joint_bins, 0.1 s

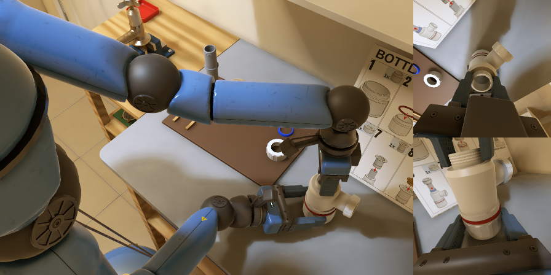R joints -22 -9 81 -88 -46 -78, 528 -212 31, 87 -43 -24, -44 -90 0, 67. L joints -43 55 34 0 -89 1, 542 -218 134, 0 0 -100, -67 -74 0, 40. Torso joints 698. Camera 135 -481 884, 30 54 -79, 81 -58 -9

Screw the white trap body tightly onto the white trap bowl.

128 128 128 128 128 128 157 128 127 130 128 127 85 76 128
